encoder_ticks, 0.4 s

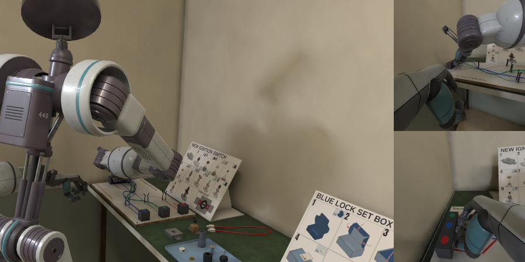R joints 66 6 -87 80 0 -79 137, 745 214 834, 44 39 -81, 75 -66 8, 0, tips 22 44 133, 29 72 136, 9 56 79. L joints -15 33 1 123 41 -31 23, 466 248 811, 27 -50 -82, -96 -10 -26, 10, tips 24 -37 134, 26 -79 136, 9 -54 93. Torso joints 540. Base. Camera -975 -980 1481, 90 41 -17, 42 -91 6
2805,2113,1061,2955,2046,1151,3604,0,22,44,133,29,72,136,9,56,79,1874,2426,2060,3443,2512,1698,2305,10,24,-37,134,26,-79,136,9,-54,93,540,0,0,2048

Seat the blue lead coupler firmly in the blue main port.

2803,2116,1062,2959,2047,1152,3604,0,31,62,124,30,54,125,9,56,79,1874,2426,2060,3443,2513,1699,2305,10,23,-37,133,26,-79,135,9,-54,93,540,0,0,2048
